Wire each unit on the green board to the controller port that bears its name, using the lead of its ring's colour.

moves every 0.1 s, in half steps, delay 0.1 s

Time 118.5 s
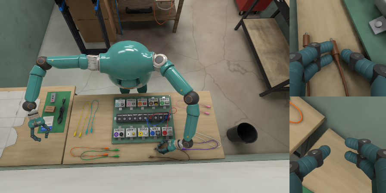C568 R318747273519558421425456450021t500480646i512519647m488518646e322697391 L522782262424565491525542587012t500513644i512485647m488484647e567702330

Lt500498501i500505500m500506500
Lt500497501i500506500m500506500
Lt500497501i500505500m500506500
Lt500499499i500503498m500504498
Lt500491495i500508496m500510495
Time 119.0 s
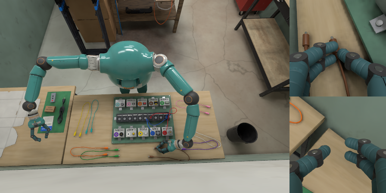C568 R318747273519558421426456450021t500480646i512519647m488518646e322697391 L522782262424565491525542587000t500508645i512493647m488491648e567703330

Lt500483489i500513492m500516491
Lt500481489i500513493m500519491
L501502502t500482490i500512494m500519491
L501484502
L501464502t500487493i500509496m500517492
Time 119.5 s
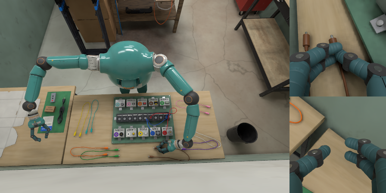C568 R318747273519558421426456450021t500480646i512519647m488518646e322697391 L522782262424565490525542587000t500503642i512498644m488491647e567703330

L500450500t500493496i500505498m500512494
L500456500t500496499i500502500m500509496
L500474500i500503499
L500492500t500495498
Lm500510495
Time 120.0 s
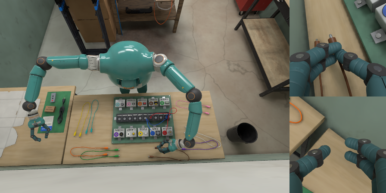C568 R318747273519558421425456450021t500480646i512519647m488518646e322697391 L522772262425565490525542587000t500504643i512497645m488492647e569695331

Lt500493497i500505498m500507497
Lt500491496i500507497m500508497
Lt500489494i500509496m500510496
Lt500489493m500510495
Lt500495497i500503498m500504497
Lt500508501i500492501m500493500
Lt500516503i500485502m500485502
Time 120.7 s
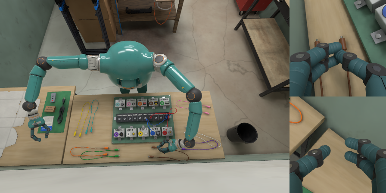C568 R318747273519558421426456450021t500480646i512519647m488518646e322697391 L522772262425565491525542587000t500503643i512497645m488497645e569695331

Lt500516503i500485502m500486502
hold
hold
hold
hold
hold
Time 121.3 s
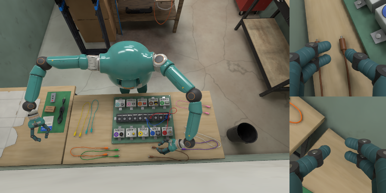C568 R318747273519558421426456450021t500480646i512519647m488518646e322697391 L522772262425565491525542587021t500520646i512482647m488482647e569696331

L500482500
L498464501e499472503
L489460504500506500500
L479472507500512500500
L476504504500512500500
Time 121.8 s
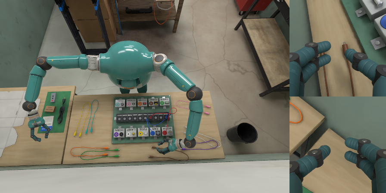C568 R318747273519558421426456450021t500480646i512519647m488518646e322697391 L520765262424565493528542586021t500520646i512482647m488482647e569691332

L477532499500510500500
L480544498
L485536499
L492520501
hold
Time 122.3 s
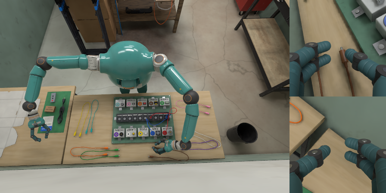C568 R318747273519558421426456450021t500480646i512519647m488518646e322697391 L515773263424565498533542585021t500520646i512482647m488482647e565696328

L500502500
hold
hold
hold
L502520499
L502538499500502500500
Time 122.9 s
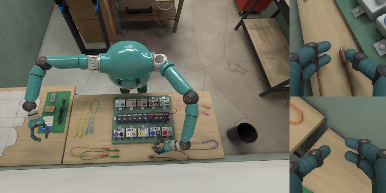C568 R318747273519558421426456450021t500480646i512519647m488518646e322697391 L515773263424565497533542585021t500520646i512482647m488482647e564697328

L500542500
L499534498
L500528500
L502526499
L501524497t500497501i500505500m500506500
